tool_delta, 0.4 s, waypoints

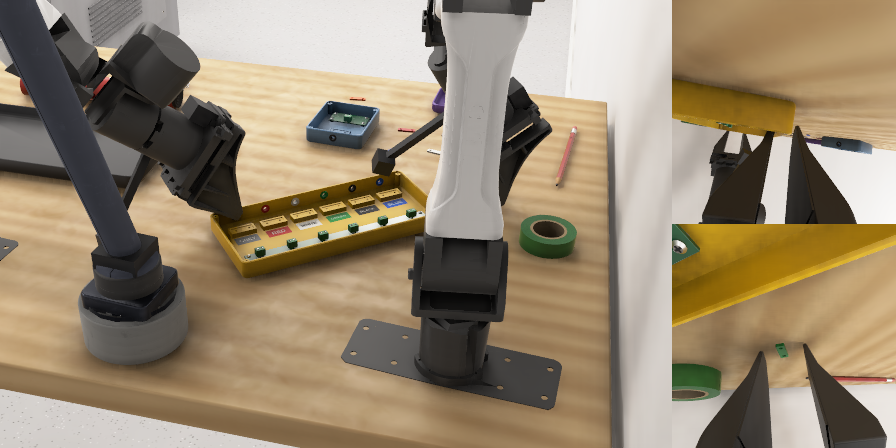R 194 543 932, 52 84 14, -25 0 97, 32. L -117 532 873, 71 62 34, -43 0 90, 17. Camera 556, 1 53 85, 100 -1 0

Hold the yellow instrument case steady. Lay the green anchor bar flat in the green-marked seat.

R500500500500500500468 L500500500500500500483
